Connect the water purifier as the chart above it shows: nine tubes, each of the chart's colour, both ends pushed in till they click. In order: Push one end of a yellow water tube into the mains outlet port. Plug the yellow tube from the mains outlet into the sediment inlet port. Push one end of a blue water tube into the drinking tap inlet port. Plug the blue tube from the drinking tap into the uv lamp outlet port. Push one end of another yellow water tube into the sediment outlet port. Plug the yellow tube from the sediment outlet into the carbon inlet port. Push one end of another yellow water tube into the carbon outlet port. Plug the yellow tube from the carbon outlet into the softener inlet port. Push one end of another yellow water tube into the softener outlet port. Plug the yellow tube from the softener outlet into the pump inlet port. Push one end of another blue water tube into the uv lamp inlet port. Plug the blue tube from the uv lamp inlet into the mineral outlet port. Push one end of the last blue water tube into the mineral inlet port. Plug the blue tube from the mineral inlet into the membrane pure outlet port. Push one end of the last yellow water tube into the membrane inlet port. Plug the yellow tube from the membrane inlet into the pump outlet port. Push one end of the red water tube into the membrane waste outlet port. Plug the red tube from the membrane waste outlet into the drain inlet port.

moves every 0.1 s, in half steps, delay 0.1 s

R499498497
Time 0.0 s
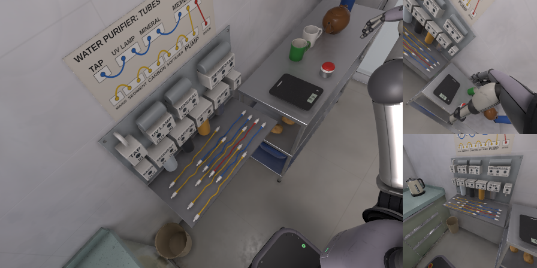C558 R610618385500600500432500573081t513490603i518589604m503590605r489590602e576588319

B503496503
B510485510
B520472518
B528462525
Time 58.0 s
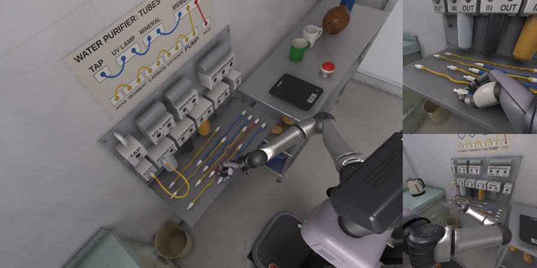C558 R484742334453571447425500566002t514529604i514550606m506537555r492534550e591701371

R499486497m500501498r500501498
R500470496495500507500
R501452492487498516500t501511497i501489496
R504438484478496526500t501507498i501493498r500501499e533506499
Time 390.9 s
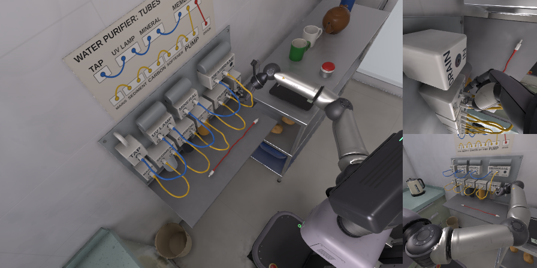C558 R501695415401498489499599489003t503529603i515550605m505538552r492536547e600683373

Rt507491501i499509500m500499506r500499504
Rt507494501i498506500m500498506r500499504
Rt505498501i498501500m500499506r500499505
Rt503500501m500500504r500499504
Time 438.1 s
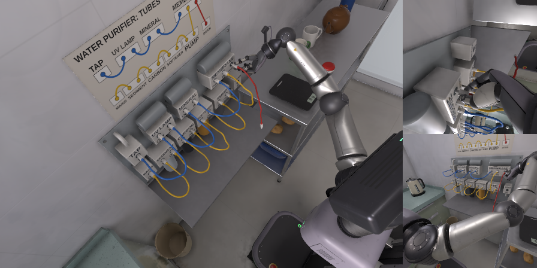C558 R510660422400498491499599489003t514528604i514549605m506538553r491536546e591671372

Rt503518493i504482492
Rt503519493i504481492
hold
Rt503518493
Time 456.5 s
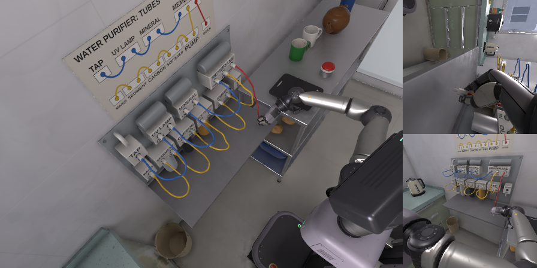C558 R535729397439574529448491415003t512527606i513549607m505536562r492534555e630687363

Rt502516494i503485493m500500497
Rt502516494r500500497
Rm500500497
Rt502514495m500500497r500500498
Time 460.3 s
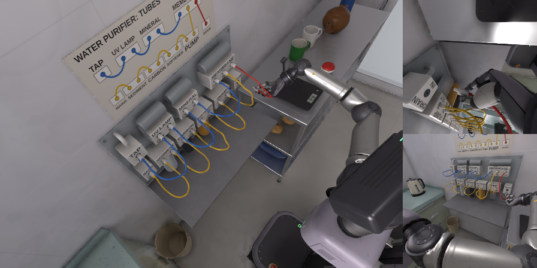C558 R530696421400497493498598482003t512528604i513548605m505538553r492536546e620684368

R431488534522488505500
R453492524512494503500
Re463514511
R492496503
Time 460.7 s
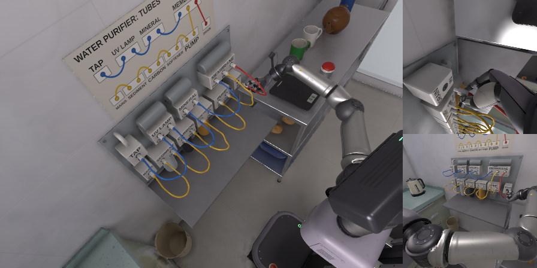C558 R521695426401495487497600491003t512528604i513548605m505538553r492536546e609684371

Re490516502
hold
Re493516501
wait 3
R490498502
R482498508
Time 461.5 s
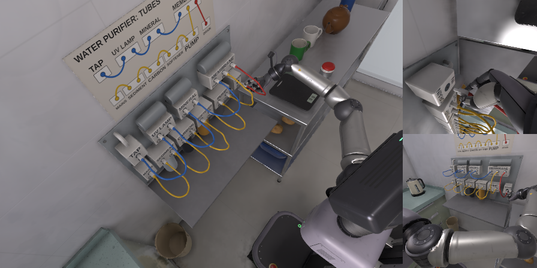C558 R521695426401495488496600491003t512528604i513548605m505538553r492536546e608684371

R478498512
R479498513
R485496511499500497500
R491494507497500497500
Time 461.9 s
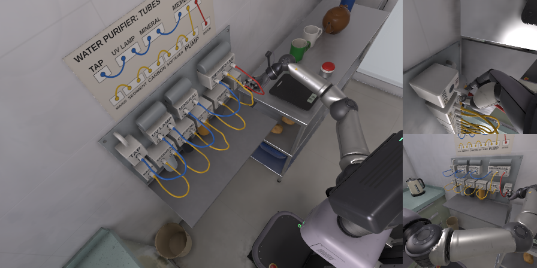C558 R518695428401495487496600491003t512528604i513548605m505538553r492536546e603684372

R494494504497500497500
R497494503497500497500
R497494501497500497500
hold
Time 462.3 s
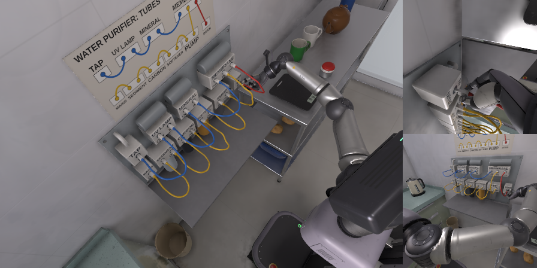C558 R517695429401497487499599489003t512528604i513549605m505538553r492536546e600683373

hold
hold
R495498502t502517494i503482493
R494496504t503519493i504480491
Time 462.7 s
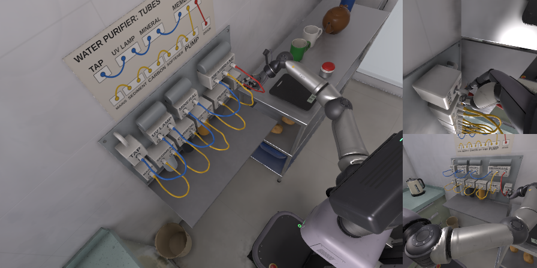C558 R517694429401498487499599489002t512528604i513549606m505538553r492536546e600683373

R491496505
R491496507t503519493i503479491
hold
R492496503
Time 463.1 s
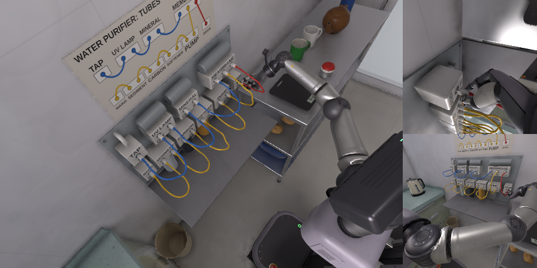C558 R516694430401498487500599488002t511529604i514549606m505538553r492536546e598682373

hold
hold
hold
R498498499t503516494i503480492m500500501r500500501
R499498497t502507497i501491496m500498503r500499504
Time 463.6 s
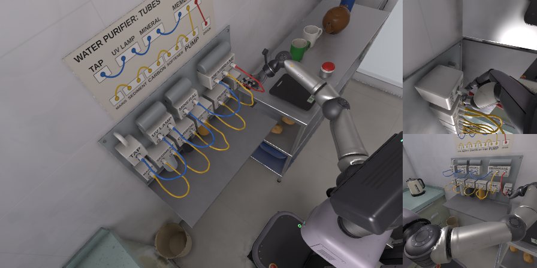C558 R516694430401498487500599488001t511530604i514550606m505538553r492536546e597682373

R501498498t502496500i500503499m500500505r500497506
R499498497t501492500i499508499m500499505r500497506
Rt501491501i499508500m500500504r500499506
Rt500494501i499507500m500500502r500501506
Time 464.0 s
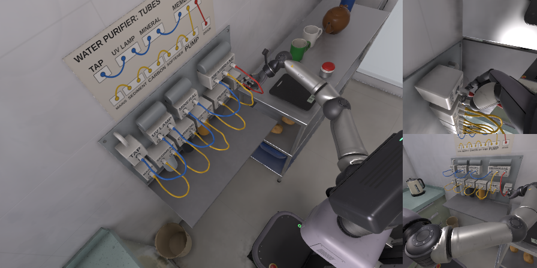C558 R516694430401498487499599489009t512524604i513554605m505537558r492533553e598682373

Rt500498500i500502500m500500502r500501503
Rm500500502r500501500
Rr500500499
Ri500499500m500500502
hold
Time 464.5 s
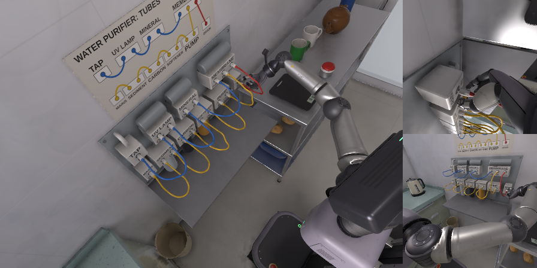C558 R516694430401498487499599489014t513521604i513558605m505536562r492534556e598682373

hold
R504500495499504497500
R505500493497506497500
R505500493
hold
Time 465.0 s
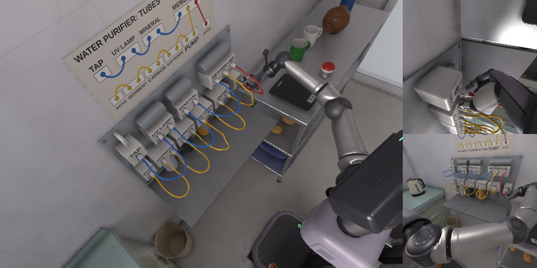C558 R517695429401499490500599488014t513521604i513558605m505536562r492534556e600682373

hold
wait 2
Rt500503500i500496500
Rt500504500
Ri500495500
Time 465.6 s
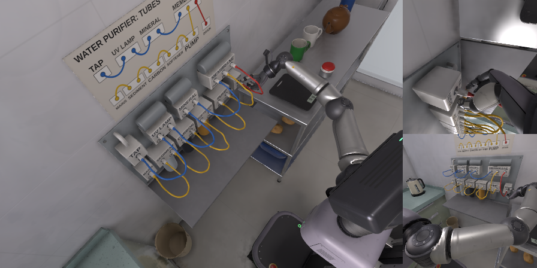C558 R517695429401499490500599487011t513522604i513556605m505536562r492534556e601682373

Rt500503500i500495500
Rt500503500i500495500
Rt500503500i501495500
Rt500503500i500499500
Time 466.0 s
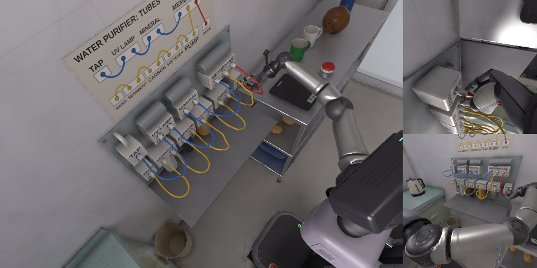C558 R517695429401499490500599487005t513526604i513552606m505536562r492534556e600682373

Rt500501500i500497499
Rt500506498i501491497m500500499r500500499
Rt501511497i502486496m500500497r500500497
Rt501514495i503484494
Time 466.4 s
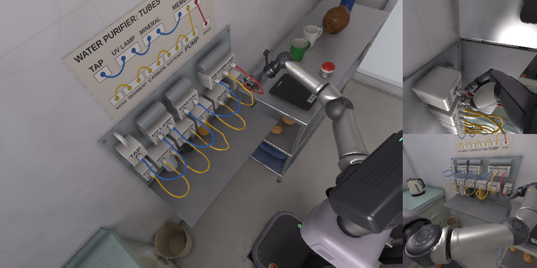C558 R517695429401499490500599487003t513527604i513550605m505536561r492534555e600682373

Rm500500497
Rm500500497r500500498
R501498498r500500498
Rm500500497r500500498
hold
Rm500500497r500500498
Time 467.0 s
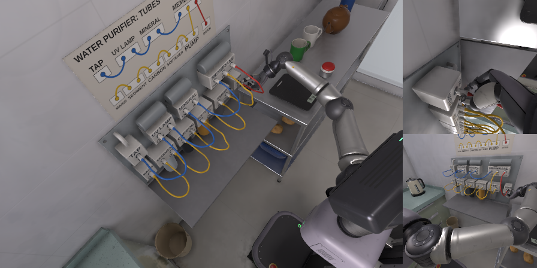C558 R517695429401499490500599487003t513528604i514549605m506537556r492534551e601682373

hold
R500498500
Rm500501499r500501498
hold
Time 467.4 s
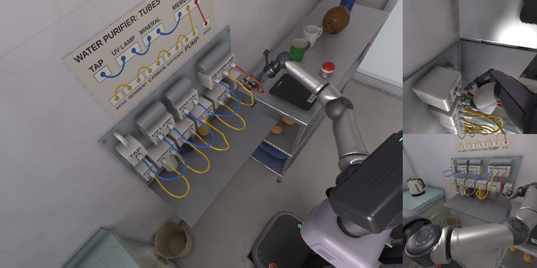C558 R517695429401499490500599487003t513527604i514549605m506537554r492534549e600682373

R498496499
hold
Rm500500499r500501499
hold
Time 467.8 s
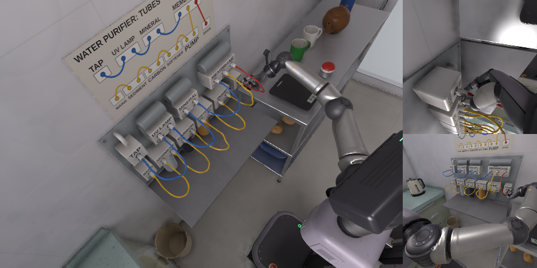C558 R517695429401499490501599487003t513528604i514549605m506538553r492535547e600682373

Rt502517494i503482492
R496496500t503527488i505472485m500500501
R490494502t504533483i507467480
R486492507
R483492510t505532483
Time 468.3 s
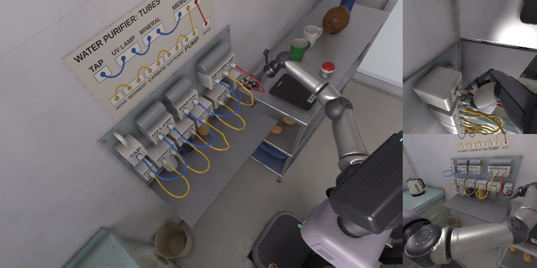C558 R517694430401499490501599487002t512529604i513549605m506537553r492536547e599682373

R483492510i507466479m500500499
R482494512t506532483i508465479
R485494511
R485494511
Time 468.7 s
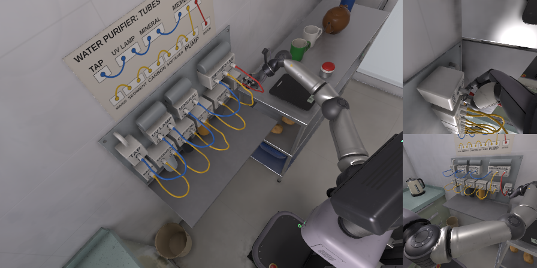C558 R515694431401500489501599487000t510531603i513551606m506537553r492536547e595681373

R485492509
R485492509502502501500i508462477
hold
R489494506
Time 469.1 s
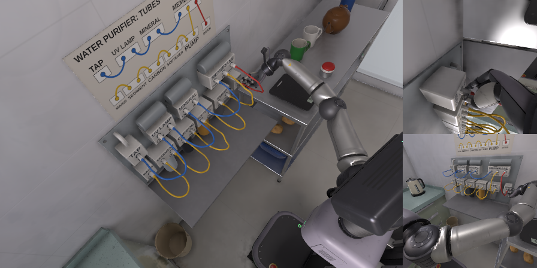C558 R515693431401500489501599487000t509534602i513553606m506537552r492536547e593681373

R493496501
R500500494
R504502491
R504502491
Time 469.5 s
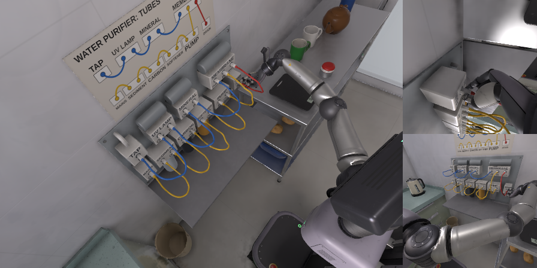C558 R515693431401500490501599487000t510533602i513553606m506537552r492536547e596681373

R503502493
Rt506527486i507463480
Rt504521491i505470486r500501499
Rt504521491i505471487
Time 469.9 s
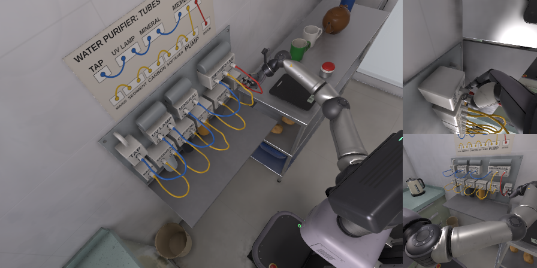C558 R515694431400499490501599488000t511532603i513551606m506537552r492536547e598682373

Rt504521492i504473488m500501500
Rt503516494i503478491
Rt503513495i502482493m500500501r500499501
R499498497t502500499i500497498m500499504r500499504
